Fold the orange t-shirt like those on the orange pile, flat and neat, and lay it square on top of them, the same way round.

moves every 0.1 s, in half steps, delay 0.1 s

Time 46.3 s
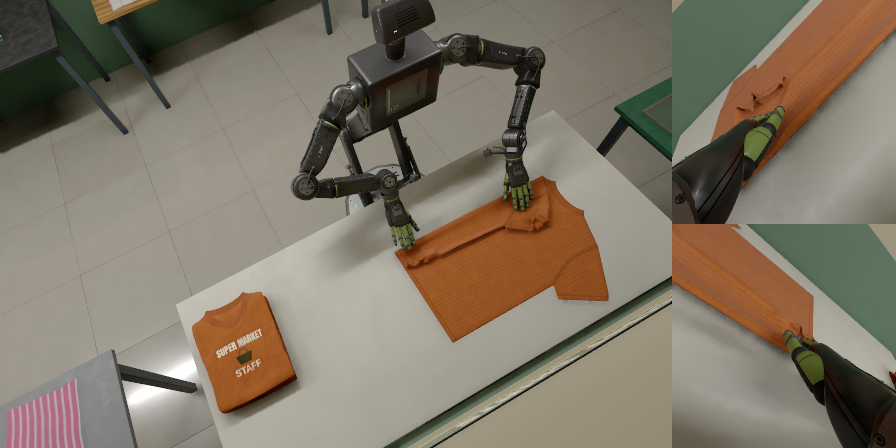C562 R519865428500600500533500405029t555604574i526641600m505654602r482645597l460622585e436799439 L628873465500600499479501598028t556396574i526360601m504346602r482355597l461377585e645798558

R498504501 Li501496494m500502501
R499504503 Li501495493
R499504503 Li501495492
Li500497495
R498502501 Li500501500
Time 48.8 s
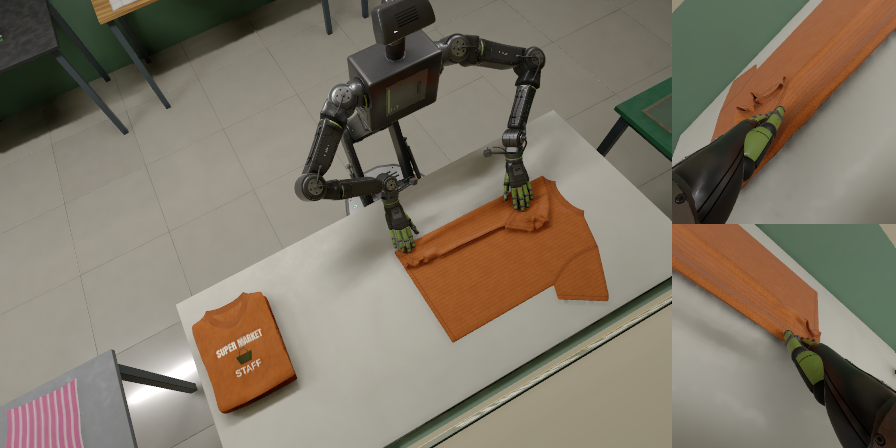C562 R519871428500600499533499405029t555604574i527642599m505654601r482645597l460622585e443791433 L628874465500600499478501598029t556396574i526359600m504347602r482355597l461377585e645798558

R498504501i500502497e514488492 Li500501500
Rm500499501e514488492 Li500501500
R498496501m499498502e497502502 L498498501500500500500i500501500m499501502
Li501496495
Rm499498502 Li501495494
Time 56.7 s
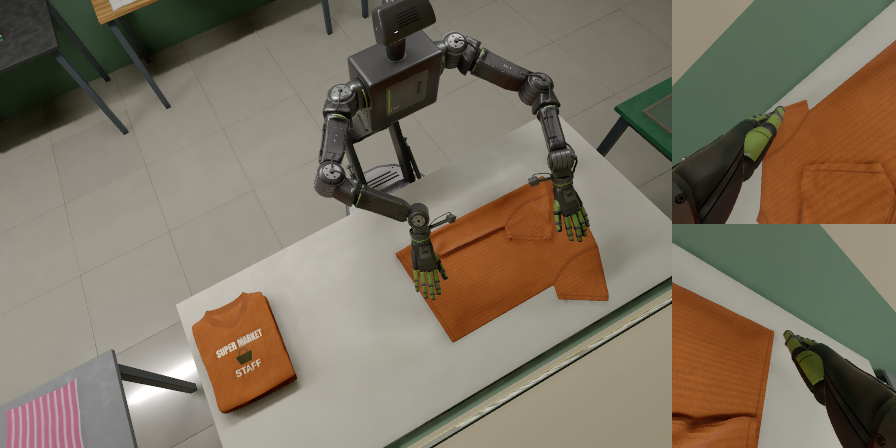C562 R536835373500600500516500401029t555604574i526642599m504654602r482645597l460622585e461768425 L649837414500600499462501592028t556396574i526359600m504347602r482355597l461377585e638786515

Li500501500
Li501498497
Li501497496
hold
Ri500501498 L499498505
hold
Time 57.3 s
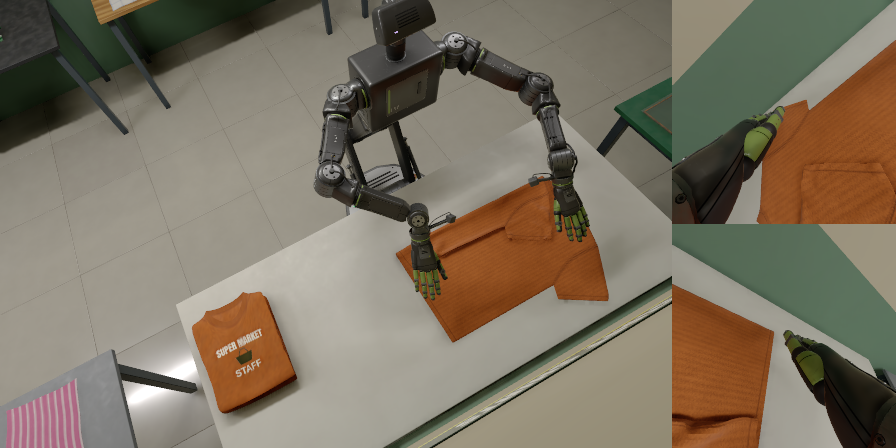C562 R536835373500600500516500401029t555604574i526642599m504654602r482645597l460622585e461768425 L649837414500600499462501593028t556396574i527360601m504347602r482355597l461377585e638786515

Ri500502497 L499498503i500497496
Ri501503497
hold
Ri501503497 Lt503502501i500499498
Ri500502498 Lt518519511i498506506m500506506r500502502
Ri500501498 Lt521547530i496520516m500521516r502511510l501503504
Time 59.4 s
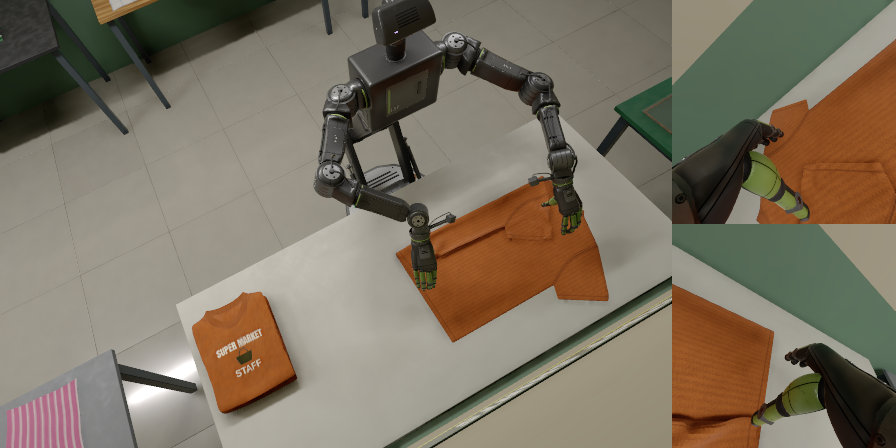C562 R536835373500600500516500401096t525495625i521607624m504608625r487610621l471604602e461768425 L649837415500600499462501593096t515512623i521394624m504393625r487393621l472397603e638786515

Rt496497499 B502500500
B508500500
B517500500
B527500500
B535500500
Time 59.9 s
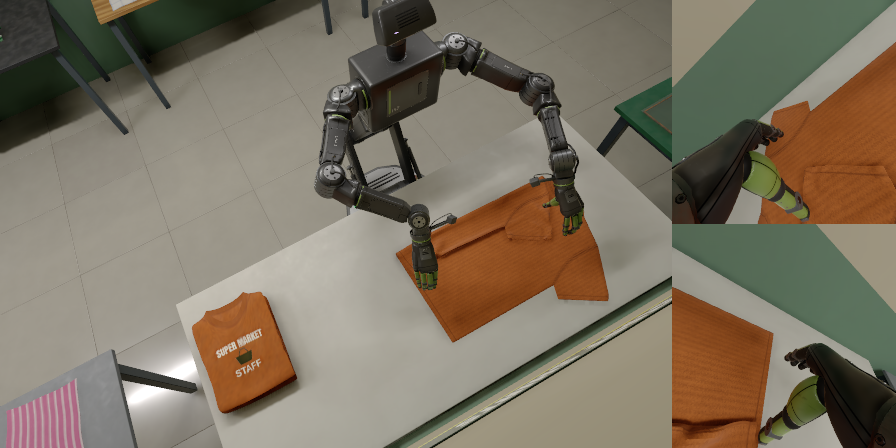C562 R537835371500600499516499401096t515488623i521606624m504606625r488607621l473602604e463768422 L650837412500600499462501593096t515512623i521394624m504393625r487393621l473399604e639787511

B541500499
B546500499
B549500500
B550500500
B550500500
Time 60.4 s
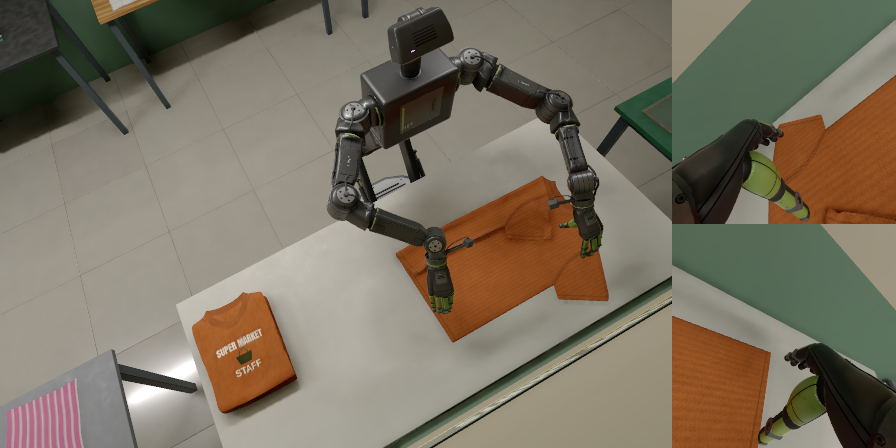C562 R548836347500600500516500401096t515488623i521606624m504606625r488607621l473602604e475768397 L662837389500600499462501593096t515512623i521394624m504393625r487393621l473399604e652787486

B549500500
B545500500
B540500499
B533500499
B525500500
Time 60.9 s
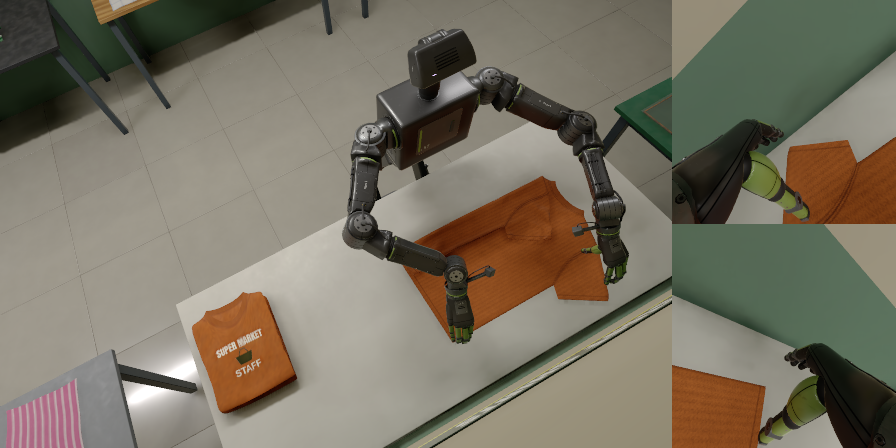C562 R558836327500600500515500401096t515488623i521606624m504606625r488607621l473602604e483768380 L672838368500600499462500593096t515512623i521394624m504393625r487393621l473399604e661786469

B516500500
B508500500
hold
hold
hold
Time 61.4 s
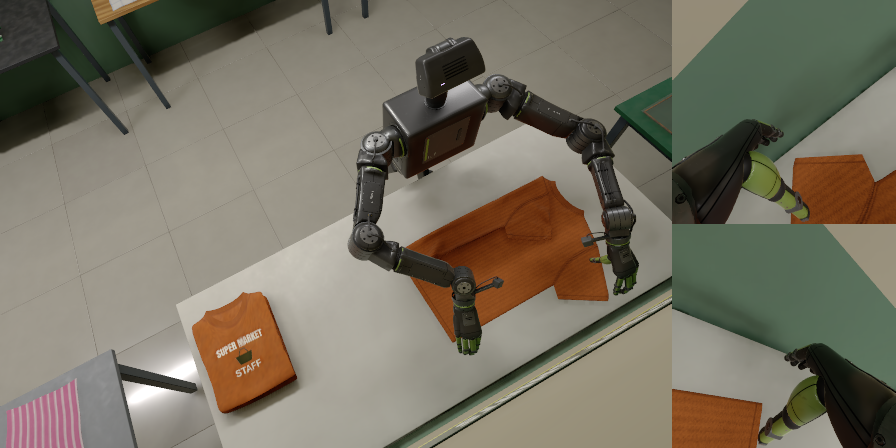C562 R561835320500600500515500401096t515488623i521606624m504606625r488607621l473602604e487768373 L675837362500600499462501593096t515512623i521394624m504393625r487393621l473398604e665786462

hold
hold
hold
hold
hold
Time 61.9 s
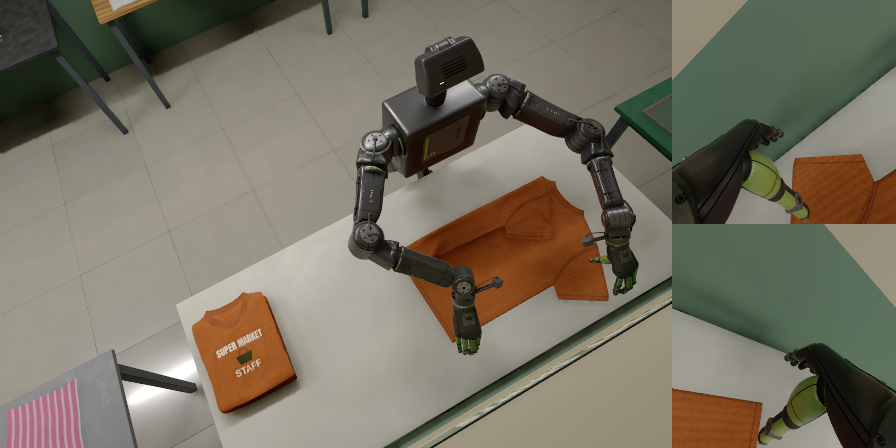C562 R561836320500600500515500401096t515488623i521606624m504606625r488607621l473602604e487768373 L675837361500600499462501593096t515512623i521394624m504393625r487393621l473398604e664787462

hold
R496502505500498500500t500503501i500497501m500496500r500495500l500496502 L498502501500502500500t500494501i500503501m500505500r500504500l500504502
R495510507500496500500t500512501i500488501m500488500r500487500l500489505 L500510500t500485501i500512501m500513500r500513500l500511505
R494514510500494500500m500488500r500487500l500489505 L497514499500504500500i500511501m500513500r500513500l500511505
R493514511500494500500t500513500i500488500m500488500r500487500l500488503 L497514499500506500500t500490501i500512500m500513501r500512500l500512503
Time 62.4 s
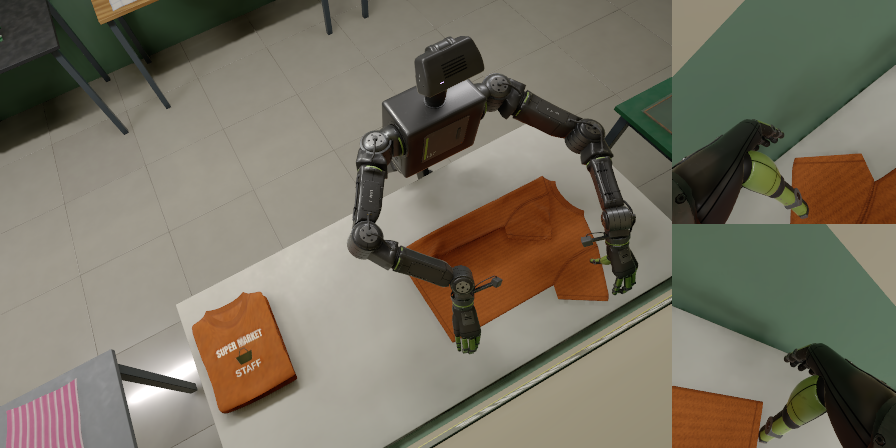C562 R561837321500600500517500402088t515495625i521597626m504598625r488597621l473593608e486769373 L675839361500600499463500593086t515504624i521403626m504402625r487402621l473407608e664787461

R493514511500492500500t500511500i500489500m500488500r500487500l500488501 L497516499500506500500t500492501i500511500m500513501r500513500l500512501
R494518513500492500500t500513500i500488500m500488500r500487500l500490500 L497518499500504500500i500511500m499512500r500513500l500510500
R494520513500492500500t500513500i500488500m499488500r500488500l499492499 L499518498500504500500t500500498i500511500m499512500r500512500l499508499
R493520511500490500500t500511500i500488500m499488500r500490500l499498499 L500520500499506498500t500494499i500511500m500511500r500511500l499502499
R493520511500490500500t500499500i500499500m500499500r500496500 L500522500499508498500t500491500i500506500m500505500r500505500l500503500
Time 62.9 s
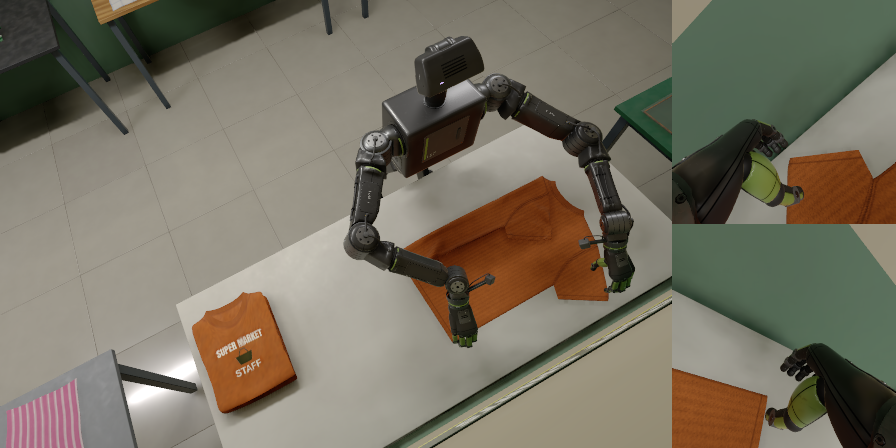C562 R560842324500600500524500403054t515512624i521581625m504581625r488580621l473577609e484771373 L675844360500600500468500595059t515493625i521418626m504420626r487420621l473423609e663789460

R492522514500490500500t500507499i500496499m500498499r500496500l500499500 L499522498500508500500t500490500i500506500m500504500r500504500l500501500
R494524513500490500500t500503500i500496500m500496500 L499522498500506500500t500499500i500501500r500502500
R494524510499490498500t500504500i500495500m500495500 L497522499500506500500t500494499i500507499m500504499
R494524510502490499500t500502500i500499500m500500501 L498524501500506500500i500502500m500501500
R494524510502490499500t501514497i500494499m500498499 L500524500500506500500
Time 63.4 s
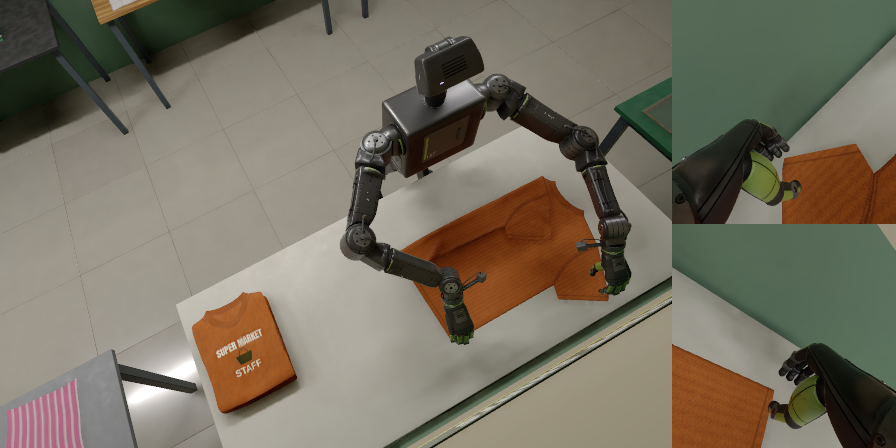C562 R558849326500600500534500406038t515520624i521572625m504573625r488573621l472575609e480774374 L675851359500600500475500597039t515483624i521429625m504428625r487427621l472425609e660793459

R493524508500490500500t499500500i501500500m500499500 L500524500500506500500t500493499i500502499m500501499
R495524507500490500500t500505499i500496499m500497499 L500522500500506500500t500499501i500499500m500499500
R497522506500492500500t499494502i500503501m500500501 L498522501m500499500
R497522506t500497501 L498520501
R497520506499498498500 L498520501
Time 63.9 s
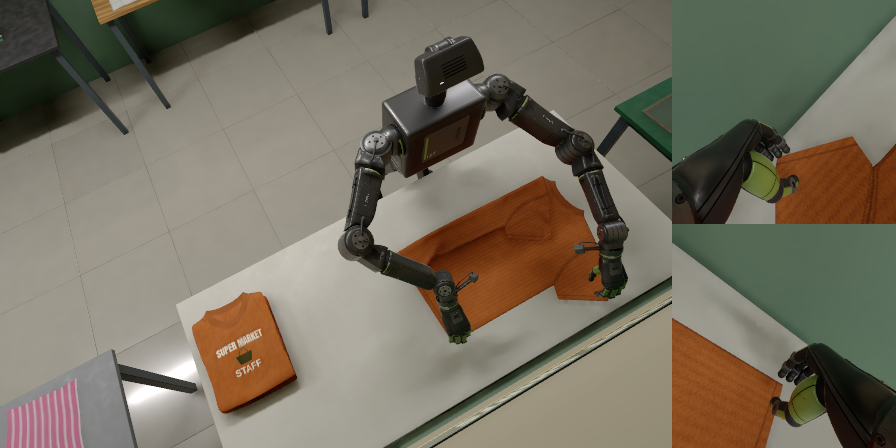C562 R557855328500600500541500409031t515525624i521570625m504572625r488572621l472575609e480777374 L675857359500600500479500598035t515479625i521429625m504428625r487427621l472425609e658796457

R497520506499496498500 L498518501
R499518505500496500500 L499516503500502500500
R499516505 L501514502
R500516504500496500500 L501514502
R499514503 L498510501
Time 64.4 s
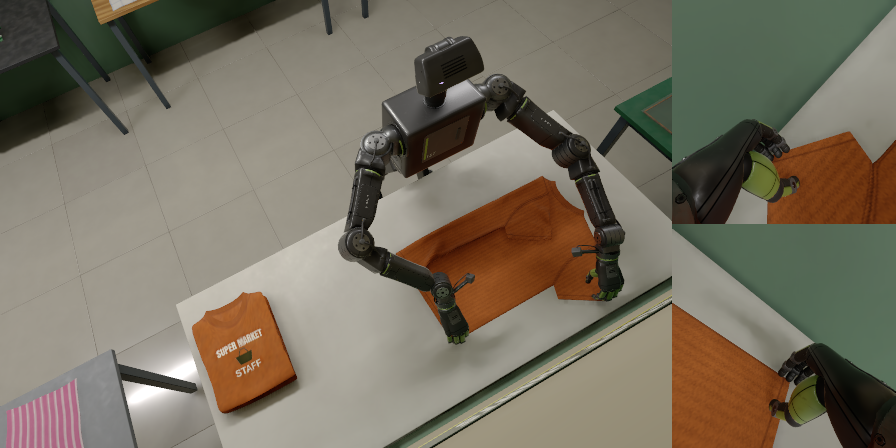C562 R557861329500600500543500410036t515522624i521572626m504573626r488572621l472575609e480780375 L675863359500600500480500598036t515479625i521428625m504427625r487427621l472425609e656798456

hold
L499500503
hold
R499498503 L498498504
hold
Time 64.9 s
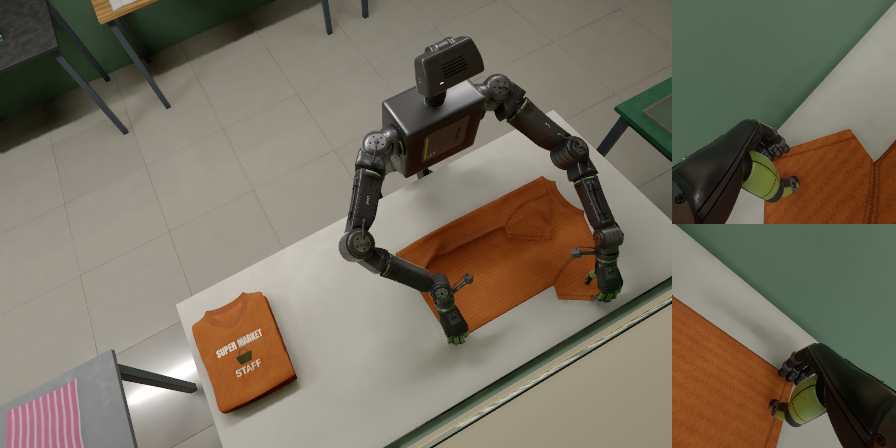C562 R557863329500600500545500411036t515522624i521572626m504573626r488572621l472575609e480781375 L675865359500600500480500598036t515479625i521428625m504427625r487427621l472425609e655799455

hold
hold
R499500503 L499500503
R499502503 L499502503
R499504503 L498504501
R498504501 L498504501
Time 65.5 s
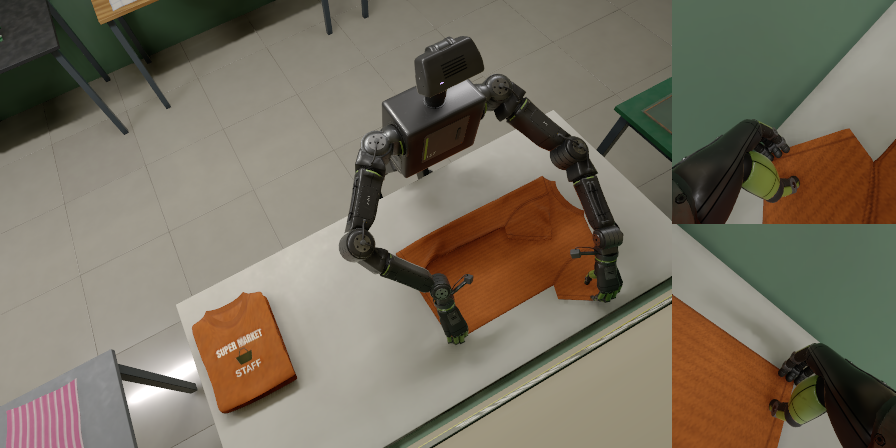C562 R557864329500600500545500411036t515522624i521572626m504573626r488572621l472575609e480782375 L675866359500600500480500598036t515479625i521428625m504427625r487427621l472425609e655799455

R498504501 L498504504
R499504503 L498504504
R500506504 L499504503
R499506503 L499504503
R499506503 L499504503t500499499
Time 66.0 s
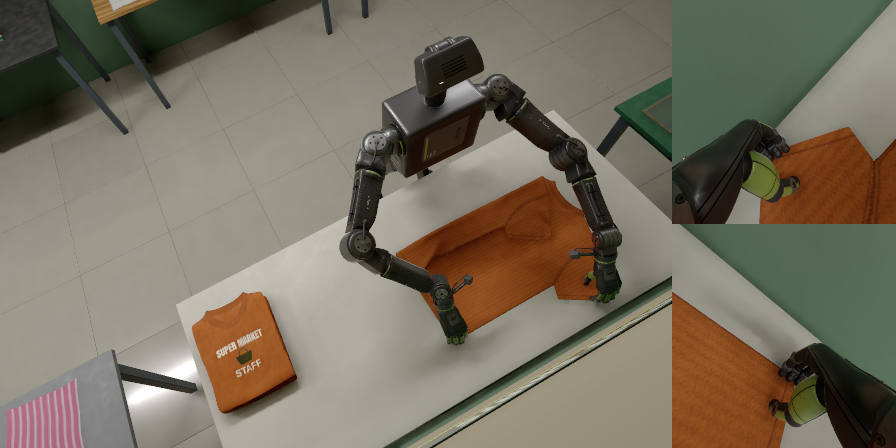C562 R557865329500600500545500411036t515522624i521572626m504572626r488572621l472575609e480782375 L675867359500600500480500598036t515479625i521428625m504427625r487427621l472425609e654800454

L499506503
Lt499499499
Rt500499500 L499506503500500500500
Rm500500499
Ri500500499
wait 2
Rm500500501 Lt500499501i500498501
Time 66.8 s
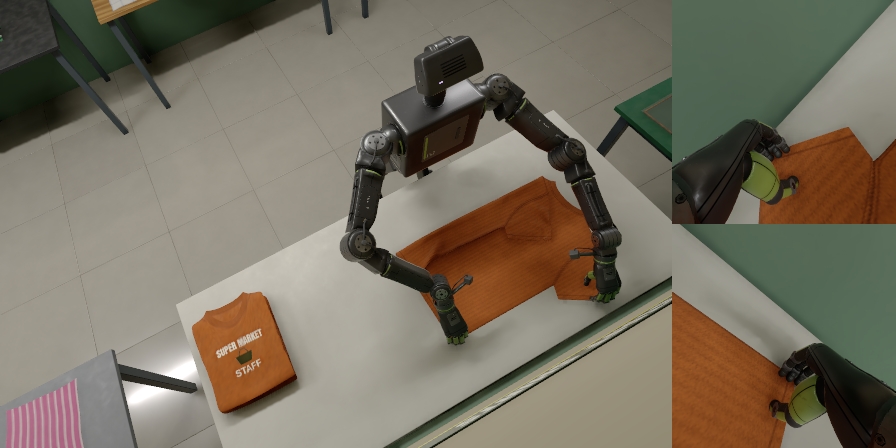C562 R557865329501600500545500411036t514522624i521572625m504572625r488572621l472575609e481783375 L675867358500600499480501598036t515479624i521429625m504428625r487427621l472425609e654801454

Li500498500
Rt501499500i500500501
Lm501500501
Rt501504500i500496500m500496500r500496500l500495500 Lt500494500i500504501m500504501r500505500l500505500
R496506505i500495500m500495500 L500508507i500504500m500505500
R495506507i500495500r500496500l500495500 L499506510t500493500i500505500m500506500r500505500l500505500
R496506509t500504500i500495500m500496500r500496500l500495500 L498506513t500493500i500507500m500506500r500505500l500505500
R496506509t500504500i500495500m500496500r500496500l500495500 L497506511i500505500m500505500r500505500l500505500
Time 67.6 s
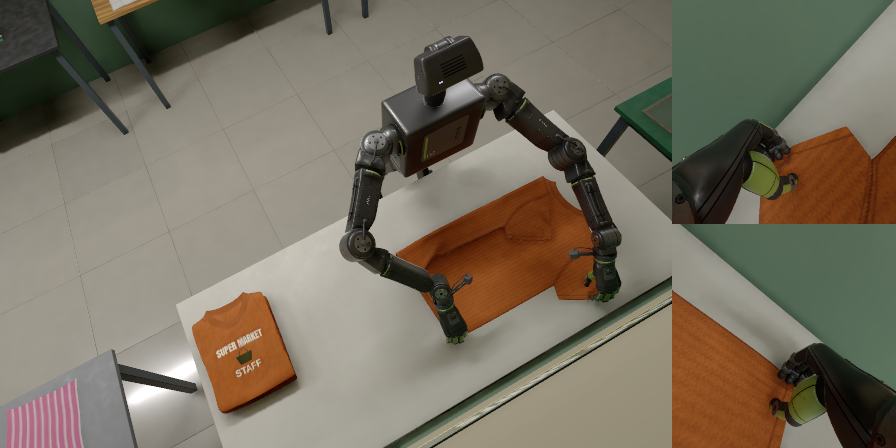C562 R556865329501600500545500411028t515524624i521567625m504567625r488568621l472570609e480783375 L675867359500600500480500598025t515473625i521432625m504433625r487432621l472430609e655801455

R494506510i500495500m500496500r500496500l500495500 L499506510t500494500i500506500m500505500r500505500l500505500
R493506508t501504500i500495500m500496500r500496500l501495500 L499508510t500493500i500506500m500505500r500505500l501505500
R493506508t501503500i500495500m500496500r500496500l501495500 L497506511t500493499i500506500m500505500r500505500l501505500
R494506510t500503501i500495500m500496501r500496500l500495500 L498506513t500492499i500506500m500505500r500505500l500505500
R494506510t500503501i500495500m500496501r500496500l500495500 L500506512t500493499i500506500m500505500r500505500l500505500
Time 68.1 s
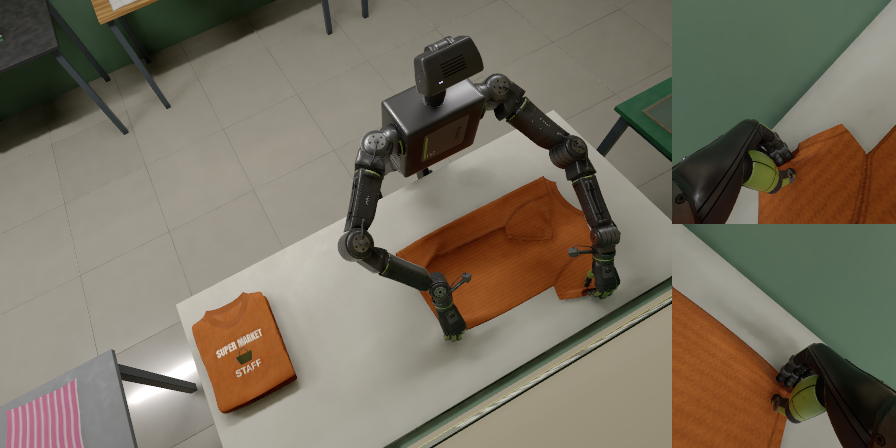C562 R556865331501600500545499411015t515530624i521560626m504560625r488562621l473561609e479783375 L675867361500600500480500598009t515465625i521441626m504441625r487441622l473439609e656801457

R494506510t500503500i500494500m500495500r500496500l500495500 L499506510i500506500m500505500r500505500l500505500
R494506510t500504500i500494500m500495500r500496500l500495500 L498508513t500494500i500507500m500505500r500505500l500505500
Rt500504500i500494500m500495500r500496500l500495500 L498508513t500494500i500508499m500506500r500505500l500505500
R495506507t500504500i500493499m500495500r500496500l500495500 Lt501492499m500506499r500505500l500505500
Rt500505500i500493498m500494500r500496500l500495500 Lt501496498i500505498m500507499r500505500l500505500
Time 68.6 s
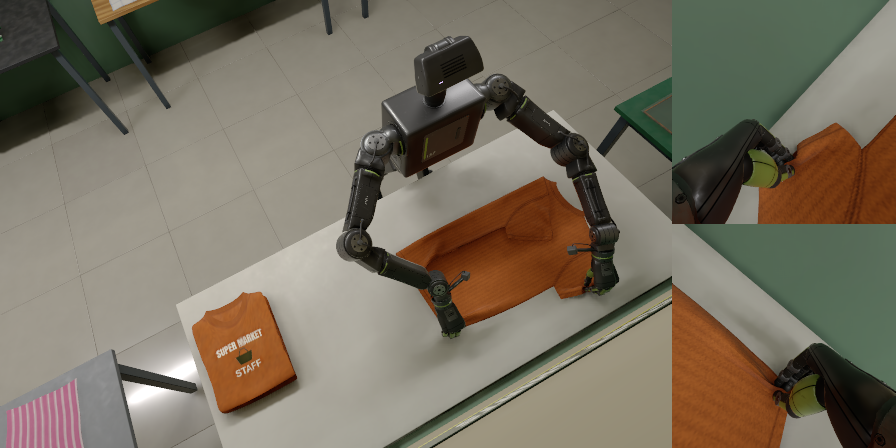C562 R555865332501600500545499411004t515536624i521554626m504554626r488556621l472554609e478783376 L674867362500600499480501598000t514462626i521446627m504447626r487447622l472446609e657801459

Rt500506500m500494500r500496500 Lt502484494i499510496m500504497r500504500
Rt500502499i500497499m500499499r500493500 Lt503473489i498516494m501506496
Rt501515495i499490496m501496497 Lt504463483i497521491m501508495
Rt503526489i498484493m501492496 L499506505
Rt504534484i497479490m501490495
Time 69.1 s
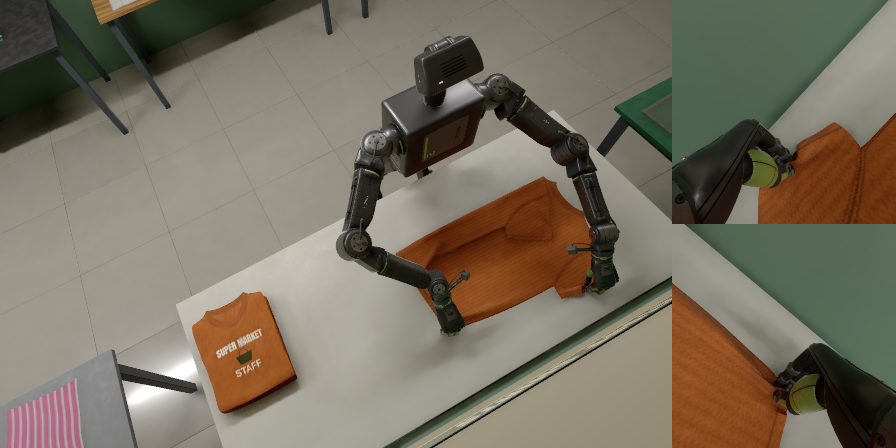C562 R555865332501600500545499411000t515537625i521551626m504551625r488548622l472549609e478783376 L674867362500600499480501598000t515461625i521447626m504449625r487453622l472451609e657801459

Lt504465483
hold
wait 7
R498496504 L497486506502498499500
R496488505501500502500 L494464510
R496482505 L495448515500496500500
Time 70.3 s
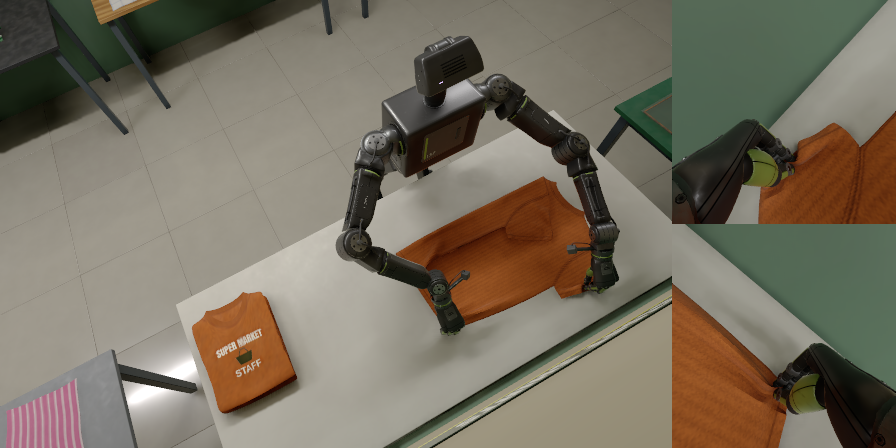C562 R555865333500600500545500411000t515539625i522550626m504549625r488547621l472549609e477782376 L674864363500600500479500598000t515461625i523447626m504449625r487453622l472451609e659800461

R495478507 L491446521500494500500
R495478512 L489448525500494500500
R494480513 L486452527500496500500
R494482510 L485458530500496500500
R494482510 L486462531500496500500
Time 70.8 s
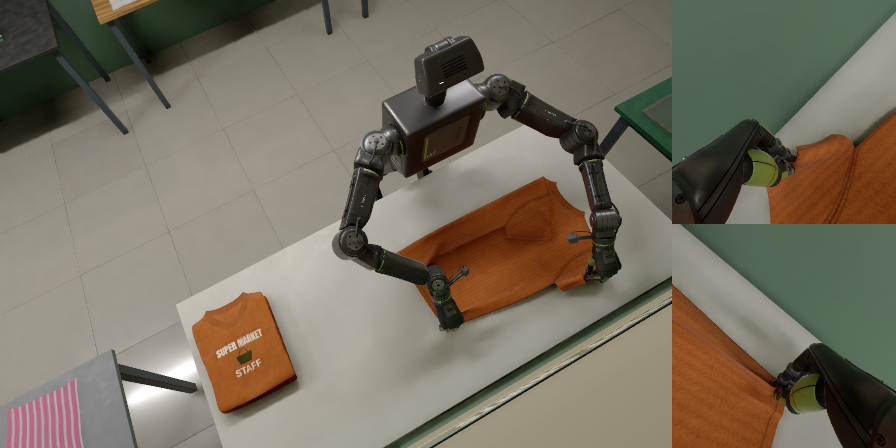C562 R554860335500600500545500411000t515539625i522550626m504549625r488547621l472549609e475780376 L672853368501600500475500597000t515461625i523447626m504449625r487453622l472451609e665796468

R495484512 L486462531500496500500
R494484513 L484464532501496502500
R494484513 L483466531501494502500e513482518
R494486513 L485466530500494500500
R494486513 L485466530502496499500
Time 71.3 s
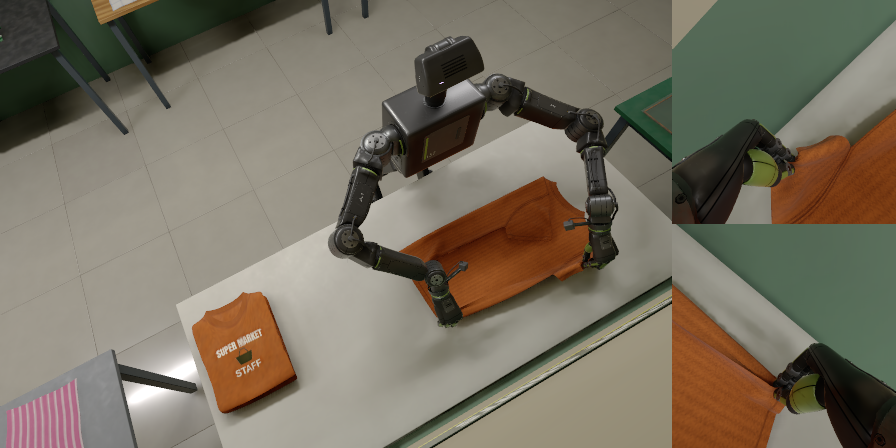C562 R552856338500600500545500411000t515539625i522550626m504549625r488547621l472549609e472778377 L667843377500600500470500595000t515461625i523447626m504449625r487453622l472451609e670791477

R494486510 L485466530502496499500
R494484510 L487464529500496500500
R494484513 L487464529500496500500
R494484513 L484466532500496500500
R494486513 L482466533500494500500
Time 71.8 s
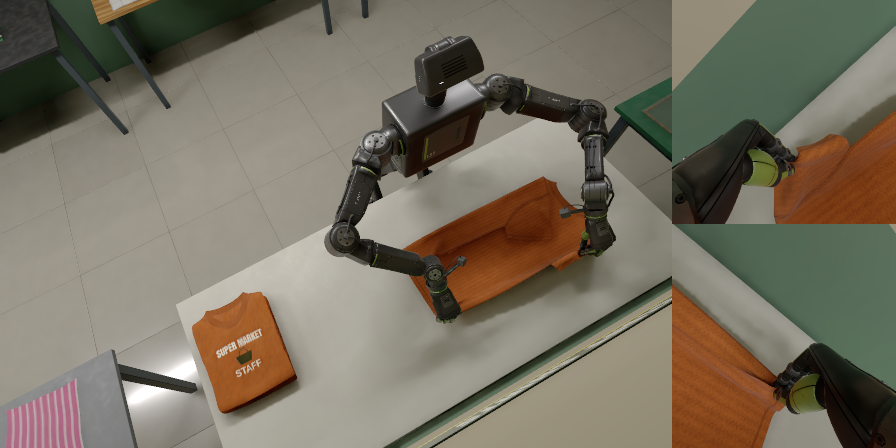C562 R551853340500600500545500411000t515539625i522550626m504549625r488547621l472549609e469776378 L664835384501600500466500594000t515461625i523447626m504449625r487453622l472451609e672788482

R492486514 L483468535
R492486514 L482470533501496502500
L488482523
hold
hold
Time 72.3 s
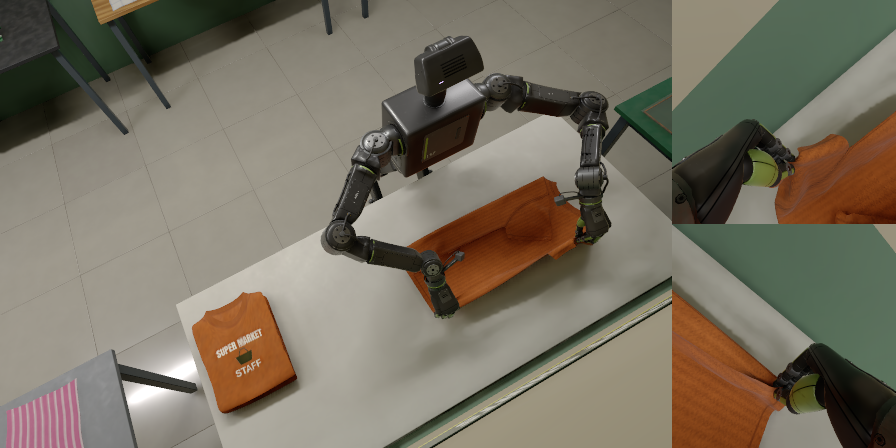C562 R549850343500600500545500411000t515539625i522550626m504549625r488547621l472549609e467775379 L660828391500600500463500593000t515461625i523447626m504449625r487453622l472451609e674785488

R499500503 L500498500
hold
hold
L499496503
hold
hold
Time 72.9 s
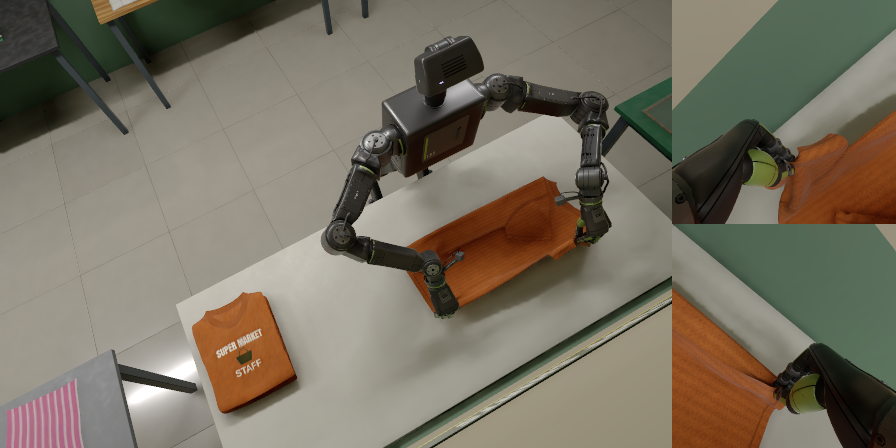C562 R550850343500600500545500411000t515539625i522550626m504549625r488547621l472549609e467775379 L660828391500600501463499593000t515461625i523447626m504449625r487453622l472451609e674785488

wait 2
L498496501
R498494504 L494492510500498500500
R494492510 L486484527500496500500
R491490517 L480482542499496498500
R490492519 L479486547500496500500
R490494519 L479492547500496500500
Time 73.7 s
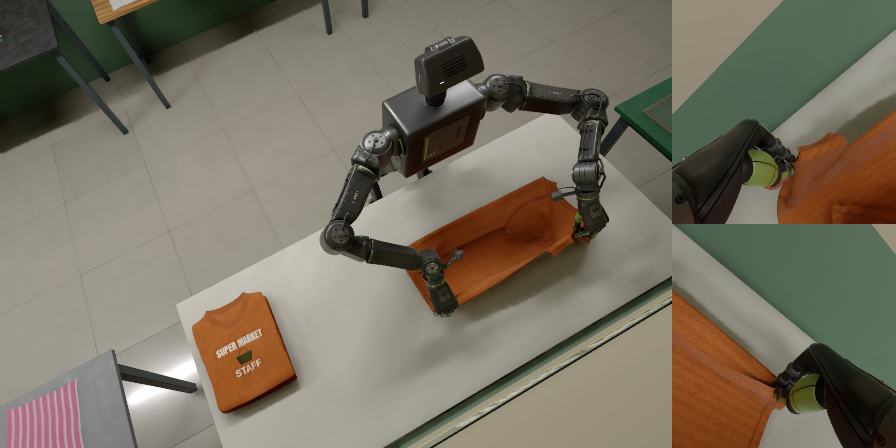C562 R548849345500600500545500411000t515539625i522550626m504549625r488547621l472549609e465775379 L657826397500600500461500592000t515461625i523447626m504449625r487453622l472451609e674784493

R492498518 L478500545500494500500
R491500517 L477506544e503492529
R491504517 L478512543503496501500
R491506517 L479516540502494499500
R491506517 L481522539500494500500
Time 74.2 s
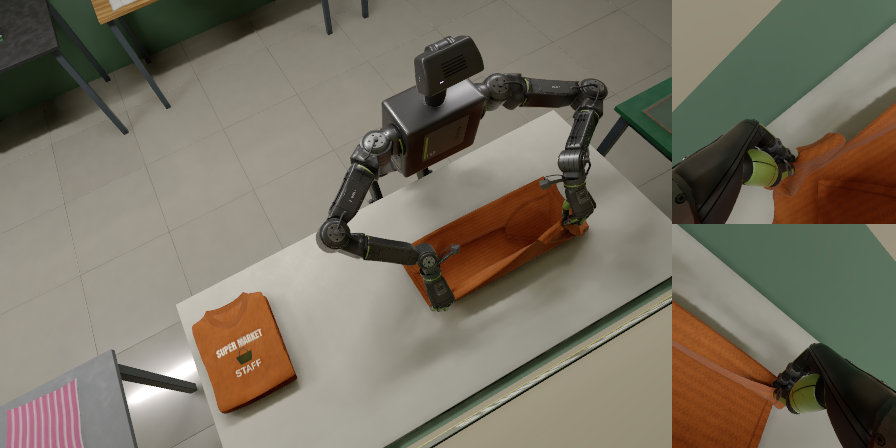C562 R546849349500600500545500411000t515539625i522550626m504549625r488547621l472549609e463775380 L652826407500600500457500590000t515461625i523447626m504449625r487453622l472451609e675783499

R492506514 L482524536501496502500
R494508513 L482526533501496502500
R494508513 L486528531500496500500
R494508513 L487528529500496500500
R494508513 L486526527500496500500
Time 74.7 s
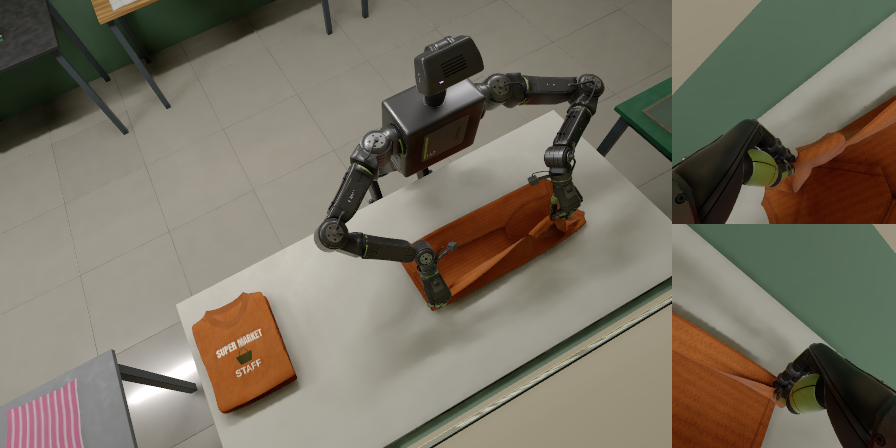C562 R545852353500600500545500411000t515539625i522550626m504549625r488547621l472549609e461776381 L648834416500600501453500588000t515460625i523447626m504449625r487453622l472451609e675784505

R494510510 L484526528500494500500
R494508510 L486526527500494500500
R494508513 L486526527500496500500
R494508513 L487526529500496500500
R493508511 L485526530500494500500
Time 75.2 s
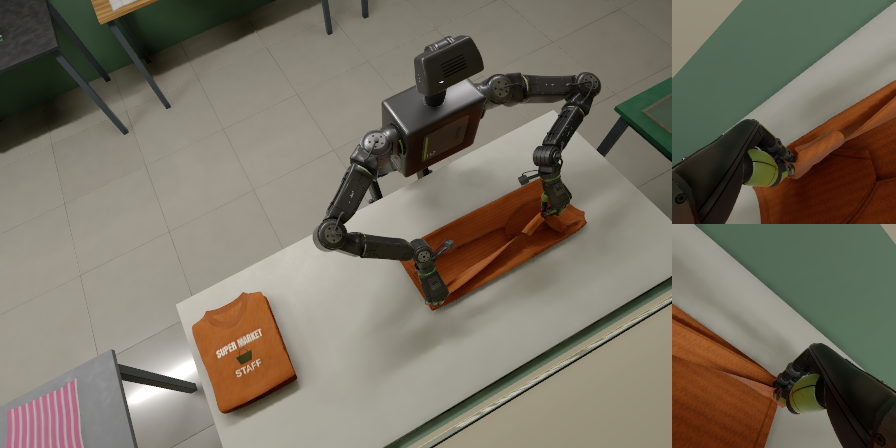C562 R543855355500600500545500411000t515539625i522550626m504549625r488547621l472549609e460778382 L644842423500600501449500586000t515460625i523447626m504449625r487453622l472451609e674786509

R493508511 L487526529500494500500
R494508513 L487528529500496500500
R495510512 L486530527500496500500
R494512510 L486532524500496500500
R494512510 L488536523500494500500
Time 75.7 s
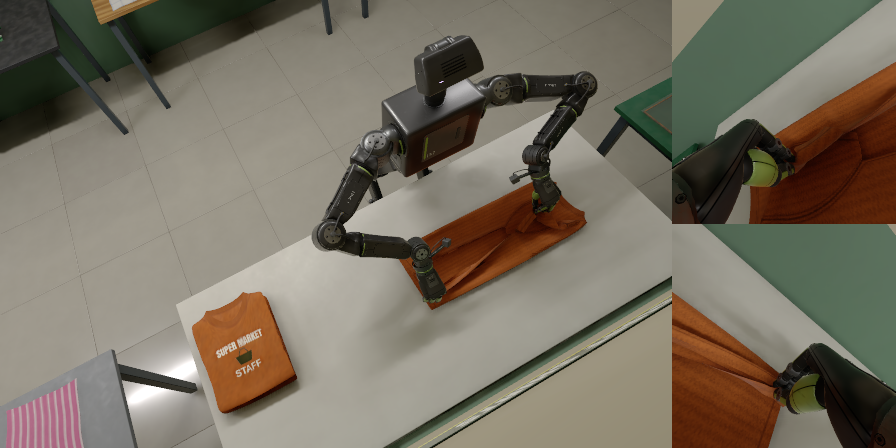C562 R542858358500600500545500411000t515539625i522550626m504549625r488547621l472549609e460780383 L640851431500600500445500583000t515460625i523447626m504449625r487453622l472451609e673789513

R493512508 L490538519500494500500
R495514507 L492540514500496500500
R498514504e507502496 L494542510500496500500e498514492
R499512503 L497532506500496500500
L499514503
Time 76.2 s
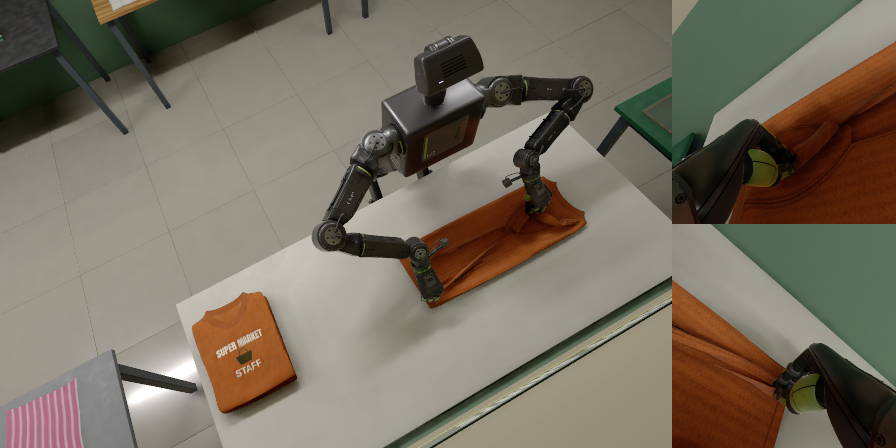C562 R541862360500600500545500411000t515539625i522550626m504549625r488547621l472549609e460781383 L639862435500600501441500581000t515460625i523447626m504449625r487453622l472451609e672793512

hold
hold
hold
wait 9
R501498497 L499498498
R503496494 L502498496
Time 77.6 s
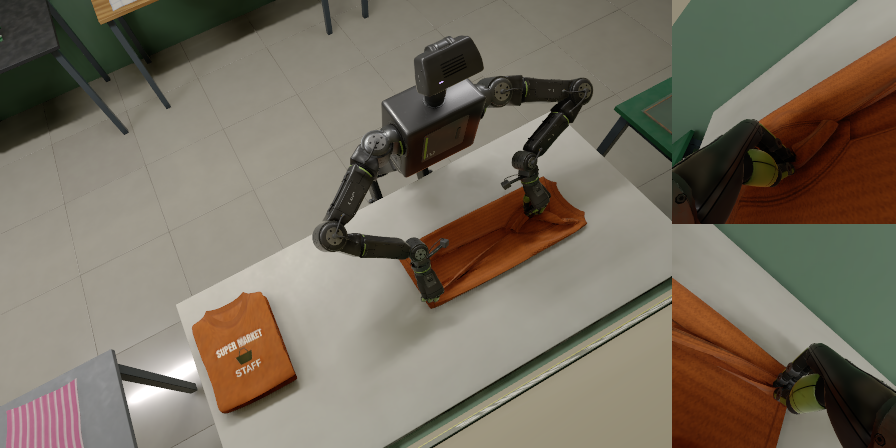C562 R541863360500600500545500411000t515539625i522550626m504549625r488547621l472549609e460781383 L639863435501600501441500581000t515460625i523447626m504449625r487453622l472451609e672793512

R504496491 L503496494
R504496491 L503496494
R504496491 L501498495
R504496491 L502498496
R504496491 L502496496
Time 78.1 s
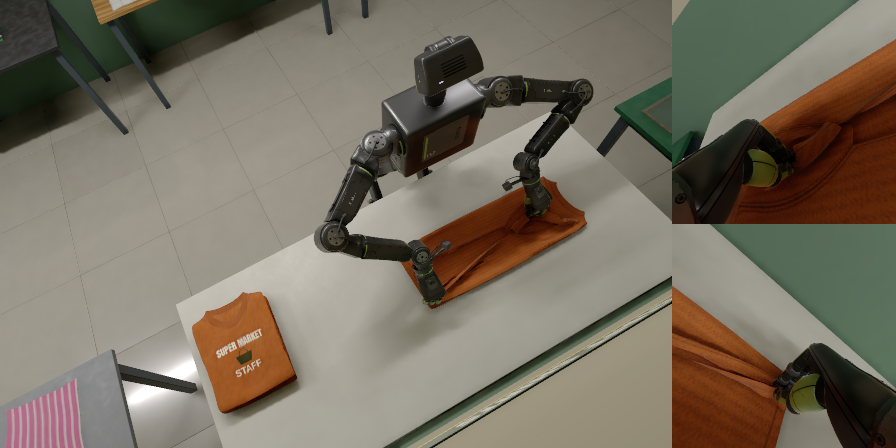C562 R542862357500600500545500411000t515539625i522550626m504549625r488547621l472549609e461781382 L639863433500600501441500581000t515460625i523447626m504449625r487453622l472451609e672793511

R504496491 L502496496
R501496495 L501498497
hold
hold
hold
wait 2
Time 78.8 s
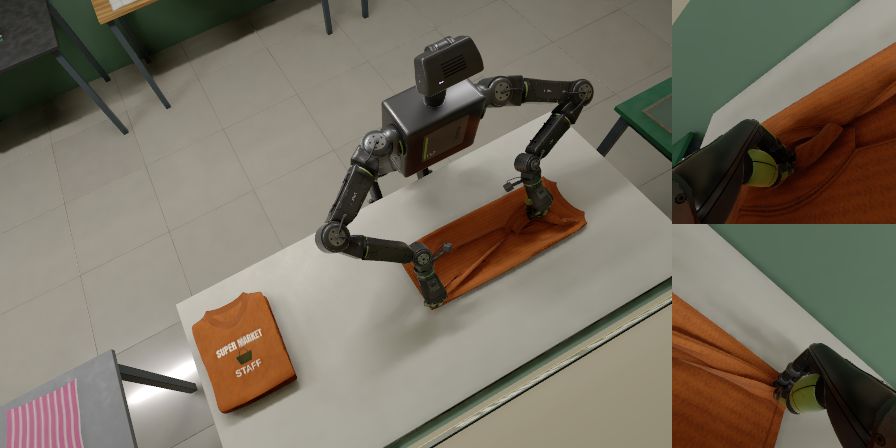C562 R543862356500600500545500411000t515539625i522550626m504549625r488547621l472549609e462781381 L640862433500600501441500581000t515460625i523447626m504449625r487453622l472451609e672793511

L498500501
hold
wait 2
R501498502503500501500t503527488i497485493m500495497r499504501l499503501 L498496501501500502500t503471486i496516493m500505497r500496501l499497501
R501496502504500502500t501503498i499509502m499511501r498519503l496515503 L497496499505500504500t501495497i499492501m500488501r499482503l496485503
R501494502504500502500t500475501i500531502m499530502r498537502l498534501 L498494497505500504500t500526501i501473501m500469502r499465501l498466502
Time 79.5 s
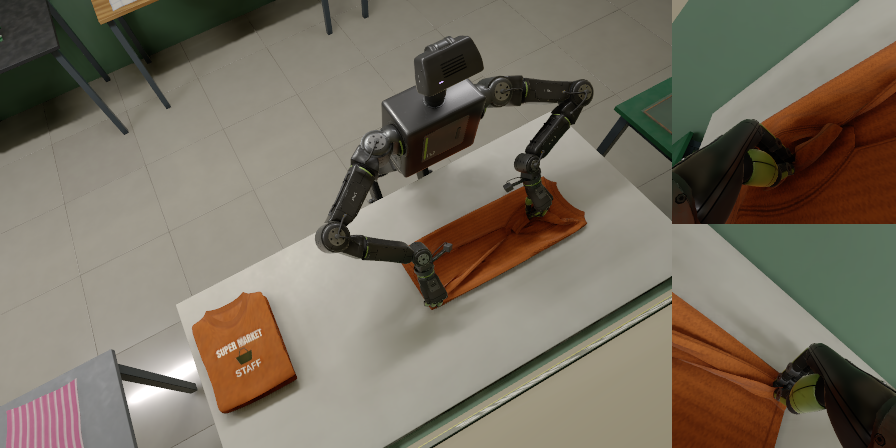C562 R543862356499600502545502411000t515540624i525549625m504550625r487549622l471551610e463780381 L640862432500600501441499581000t514460625i518445627m504449625r487450622l471449610e672793510

R499494503504502502500t501464501i497537500m500533501r499536500l503530500 L498494497505500504500t502533501i503470500m500467501r499465500l503470500
R500496504506500503500t500466500i498527498m501523499r502522498l503522498 L498494497506500503500t500535500i501477498m500477499r502479498l503478497
R500496504506500503500t500483499i498515498m501513498r502510497l502512497 L498494497506500503500i500486497m500488498r502491498l502491498
R502496503504500502500i499506499m500507499l501507498 L498496497505500504500t500508499r501495498l501492497
R501494502504500502500 L496496498505500504500i500496500
